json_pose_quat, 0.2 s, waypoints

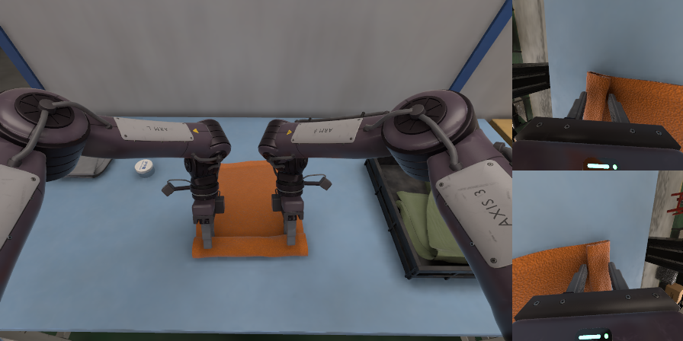R 442 -87 34, -53 -3 -85, -85 -5 53, 40. L 434 123 33, -52 -2 -85, 85 4 -53, 40. Base. Head 0 49. Camera 136 0 647, 66 0 -76, 0 -100 0
{"right": {"position": [0.442, -0.087, 0.034], "rotation": [0.199, 0.700, -0.659, -0.191], "gripper": 0.040}, "left": {"position": [0.434, 0.123, 0.033], "rotation": [0.189, -0.665, -0.695, 0.197], "gripper": 0.040}, "base": [0.000, 0.000, 0.000], "head": [0.001, 0.851]}

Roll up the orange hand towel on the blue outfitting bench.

{"right": {"position": [0.443, -0.086, 0.037], "rotation": [0.189, 0.700, -0.664, -0.182], "gripper": 0.046}, "left": {"position": [0.434, 0.123, 0.036], "rotation": [0.179, -0.668, -0.698, 0.188], "gripper": 0.046}, "base": [0.000, 0.000, -0.001], "head": [0.013, 0.850]}
